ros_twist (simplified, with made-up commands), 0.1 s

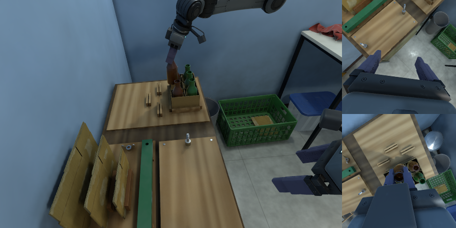R 364 -441 214, 26 -28 -93, -73 -68 0, 25. L 445 144 214, 10 -55 -83, -99 -10 -5, 94. Base. Camera 759 192 593, -37 -63 -68, -83 56 -7

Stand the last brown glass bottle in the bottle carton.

right_twist: {linear: {x: -0.032, y: 0.023, z: -0.004}, angular: {x: 0.00, y: 0.00, z: 0.00}}
right_gripper: {position: 0.000}
left_twist: {linear: {x: 0.000, y: 0.000, z: 0.000}, angular: {x: 0.00, y: 0.00, z: 0.00}}
left_gripper: {position: 0.094}
cmd_vel: {linear: {x: 0.000, y: 0.000}, angular: {z: 0.00}}
